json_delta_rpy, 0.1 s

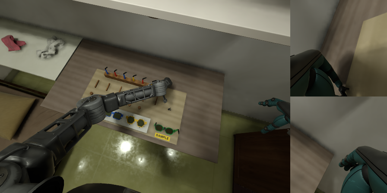R 449 -409 341, 0 0 -100, 100 0 0, 96, tips 15 -12 123, 21 106 124, 4 106 125, -13 107 122. L 619 6 32, 20 28 -94, -81 59 0, 10, tips 14 -27 124, 16 -61 126, 6 -44 70, -10 -41 61. Base. Head 17 69. Camera 213 16 821, 35 11 -93, 30 -96 0

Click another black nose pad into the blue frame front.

{"left": {"grip": 0.00}}
